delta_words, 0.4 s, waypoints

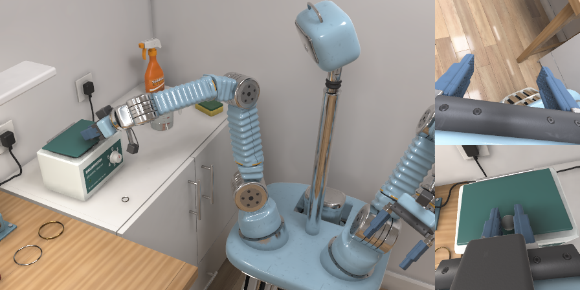R -362 750 1205, -77 54 36, 43 0 91, 22. L 383 807 807, -65 68 -35, -56 -11 82, 94. Camera 921, 0 55 84, 100 0 0

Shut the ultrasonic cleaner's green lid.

R right 1 down 4 near 1 tipaway 0 close 3 L right 0 tipaway 0
